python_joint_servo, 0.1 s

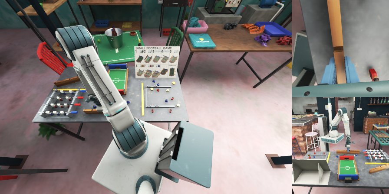R joints 33 44 10 131 -47 9 -4, 390 -148 47, -1 0 -100, 41 -91 -1, 16. Torso joints 594. Base. Head -67 56. Camera -48 84 813, 21 -51 -83, -92 -39 0
arm.servo_j([0.581, 0.765, 0.175, 2.278, -0.815, 0.165, -0.064])
arm.gripper.move(0.016)
torso.move(0.594)
base.move(0.000, 0.000, 0.000)
head.move(-1.174, 0.979)

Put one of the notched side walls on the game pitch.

arm.servo_j([0.707, 0.686, 0.294, 2.287, -0.756, 0.269, -0.122])
arm.gripper.move(0.008)
head.move(-1.173, 0.978)
